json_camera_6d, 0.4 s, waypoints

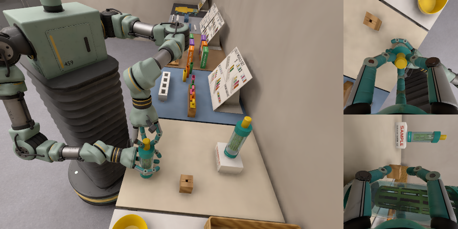R -62 197 732, 97 19 14, 19 -28 -94, 41, tips 0 -32 147, 21 11 146, -26 15 146. L -91 97 625, 0 86 52, -58 43 -70, 24, tips 0 21 146, 18 -10 146, -17 -9 146. Base. Camera 1511, 7 -73 -68
{"right": {"position": [-0.062, 0.197, 0.732], "rotation": [0.141, -0.942, 0.304, 0.188, -0.276, -0.943], "gripper": 0.041, "thumb": [0.000, -0.032, 0.147], "index": [0.021, 0.011, 0.146], "middle": [-0.026, 0.015, 0.146]}, "left": {"position": [-0.091, 0.097, 0.625], "rotation": [0.816, 0.297, -0.496, -0.578, 0.425, -0.697], "gripper": 0.024, "thumb": [0.000, 0.021, 0.146], "index": [0.018, -0.010, 0.146], "middle": [-0.017, -0.009, 0.146]}, "base": [0.000, 0.000, 0.000]}

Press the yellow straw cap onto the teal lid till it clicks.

{"right": {"position": [-0.061, 0.198, 0.732], "rotation": [0.142, -0.940, 0.311, 0.189, -0.283, -0.940], "gripper": 0.099, "thumb": [0.000, -0.058, 0.147], "index": [0.051, 0.029, 0.147], "middle": [-0.050, 0.029, 0.147]}, "left": {"position": [-0.105, 0.030, 0.616], "rotation": [0.805, 0.240, -0.543, -0.592, 0.397, -0.701], "gripper": 0.055, "thumb": [0.000, 0.039, 0.146], "index": [0.034, -0.019, 0.146], "middle": [-0.033, -0.019, 0.146]}, "base": [0.000, 0.000, 0.000]}
